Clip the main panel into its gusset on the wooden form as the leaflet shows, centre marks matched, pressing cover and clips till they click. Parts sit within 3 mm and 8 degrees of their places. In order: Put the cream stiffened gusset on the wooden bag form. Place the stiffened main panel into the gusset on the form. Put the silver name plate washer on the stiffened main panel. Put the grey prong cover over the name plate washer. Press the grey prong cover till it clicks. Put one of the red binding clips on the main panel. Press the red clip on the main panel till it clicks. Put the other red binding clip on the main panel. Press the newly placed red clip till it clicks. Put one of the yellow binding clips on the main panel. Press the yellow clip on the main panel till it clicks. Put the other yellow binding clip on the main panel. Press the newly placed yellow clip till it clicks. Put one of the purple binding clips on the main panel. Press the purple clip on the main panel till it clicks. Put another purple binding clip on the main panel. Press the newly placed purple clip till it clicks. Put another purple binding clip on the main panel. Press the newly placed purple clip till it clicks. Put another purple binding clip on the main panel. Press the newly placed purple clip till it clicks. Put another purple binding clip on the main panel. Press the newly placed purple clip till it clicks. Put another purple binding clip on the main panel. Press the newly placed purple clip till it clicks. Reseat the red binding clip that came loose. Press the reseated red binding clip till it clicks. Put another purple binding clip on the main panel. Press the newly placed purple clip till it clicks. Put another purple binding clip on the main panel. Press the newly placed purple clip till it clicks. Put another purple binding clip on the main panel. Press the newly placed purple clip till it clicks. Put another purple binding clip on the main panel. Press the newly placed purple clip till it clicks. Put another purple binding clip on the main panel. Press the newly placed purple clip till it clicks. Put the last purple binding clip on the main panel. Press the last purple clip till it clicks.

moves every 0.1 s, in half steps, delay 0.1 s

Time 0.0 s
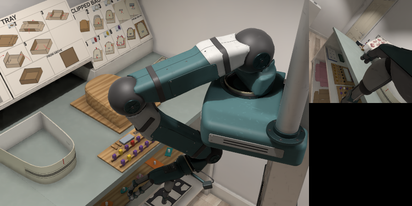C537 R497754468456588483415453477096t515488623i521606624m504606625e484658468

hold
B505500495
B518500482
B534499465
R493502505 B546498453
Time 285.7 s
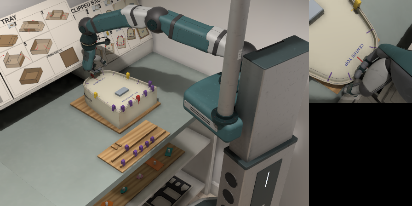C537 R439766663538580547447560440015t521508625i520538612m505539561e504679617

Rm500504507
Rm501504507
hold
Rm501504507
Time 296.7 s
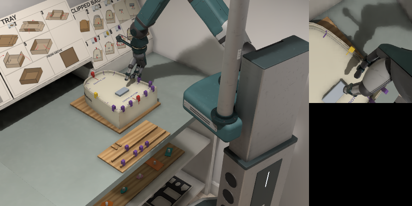C537 R478764643466580450545560566016t521508625i520538611m506540564e529635614

R500516500
R502516498
R502520498m499502503
R500524498m499503505
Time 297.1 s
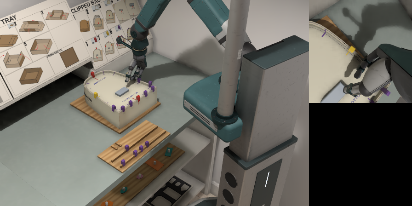C537 R478765643466580450544560566015t521508625i520538611m506539561e528636615

R499526496m499504507
Rm500504507
R497526494
Rm501504507
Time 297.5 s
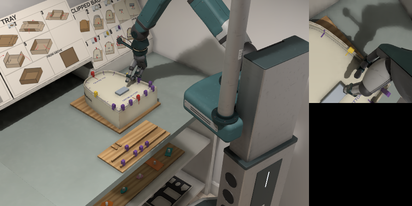C537 R478766643466580450544560566015t521508625i520538611m505539560e528636615

Rm502504507
Rt500499500m501501502
R499520492
R499514492m499501502
R499504492m498500502
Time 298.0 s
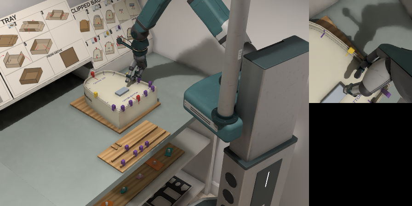C537 R478766644466580450544560566015t521508625i520538611m506538558e528637615

R499498492500500500500
R499492496m499500503
R499484496500498500500m500501502
R498472484500490500500m501501502
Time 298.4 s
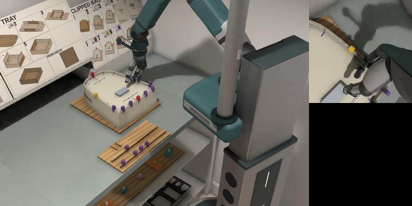C537 R478765643467580450545560566015t521508625i520538611m505538560e528636614

R497466462500480502500m501502502
R494468424503464504500
R490476392503448504500m500501502
R487484373503438504500
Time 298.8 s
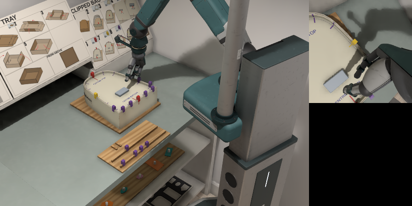C537 R477759634473580446534560572016t521508625i520538611m506540563e530631608

R485490367503436504500
R484496365503436504500
R482504365503434504500
R484522363503432504500
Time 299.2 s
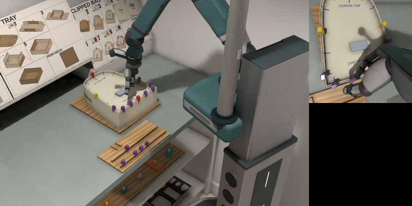C537 R475757607497581441497559581016t521508625i520538611m505540564e529626595

R483542367503432506500
R486564375503434506500
R489580384503436506500
R492584396503440506500
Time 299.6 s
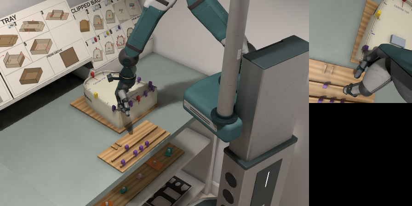C537 R473763584519582446462556573016t521508625i520538611m505540564e522630583

R493580412503448506500
R494564442503466506500
R498546470501484504500
R501524490
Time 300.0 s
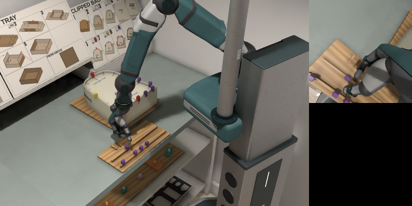C537 R472781564536584460433553552016t521508625i520538611m505540564e511640574

hold
hold
hold
R500512500
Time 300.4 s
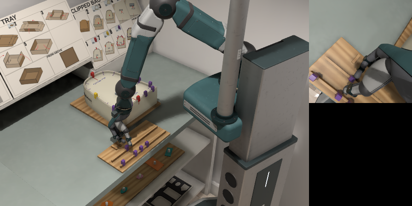C537 R472784563536585461432553551016t521508625i520538611m505540564e509643573

R502522498
R502528498
R502526500
R502518500
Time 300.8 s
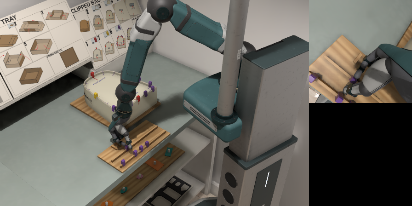C537 R472788562536585461432553551016t521508625i520538611m505540564e507646572

hold
R500500500
Ri500500501
Rt499508500
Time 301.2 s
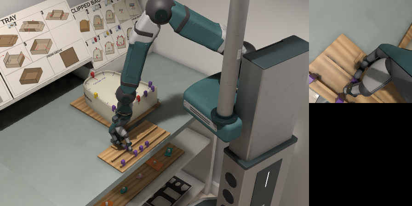C537 R472789562536585461432553551016t521508625i520538611m505540564e506647572

Rt499510500
Rt499510500
Rt500509500i500500499
Rt500508499i500499498
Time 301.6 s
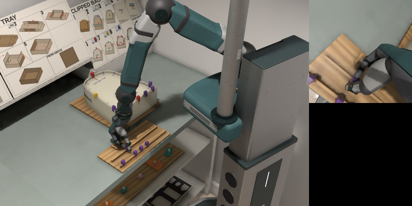C537 R472789562536585461432553551009t520515625i520539613m505540564e506647572

Rt502508500i500498498
Ri500496497
Rt502505500i500496498
Rt502505500
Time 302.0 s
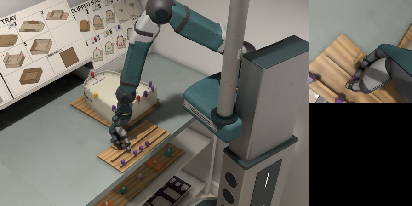C537 R472789562536585461432553551007t521518625i520540613m505540564e506647572

Rt502504500
hold
hold
R500492500
